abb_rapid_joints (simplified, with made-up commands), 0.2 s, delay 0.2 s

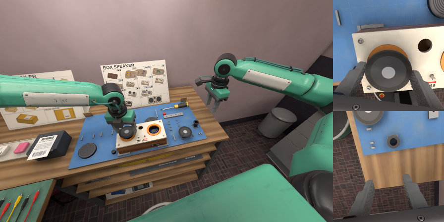R joints 95 73 -87 119 95 -96 -40, 477 -377 181, 0 -1 -100, 100 -6 0, 46. L joints 110 22 -116 109 -77 68 60, 512 49 116, 0 0 -100, -33 -94 0, 73. Torso joints 578. Base. Camera 133 -28 573, 68 -23 -70, -32 -95 0
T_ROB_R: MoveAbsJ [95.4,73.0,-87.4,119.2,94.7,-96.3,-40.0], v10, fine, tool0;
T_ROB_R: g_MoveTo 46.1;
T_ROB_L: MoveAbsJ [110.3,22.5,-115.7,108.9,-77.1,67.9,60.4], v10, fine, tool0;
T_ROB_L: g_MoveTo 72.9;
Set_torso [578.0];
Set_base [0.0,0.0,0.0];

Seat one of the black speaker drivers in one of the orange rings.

T_ROB_L: MoveAbsJ [109.6,22.4,-116.1,108.8,-77.9,67.3,60.5], v40, fine, tool0;
T_ROB_L: g_MoveTo 63.2;
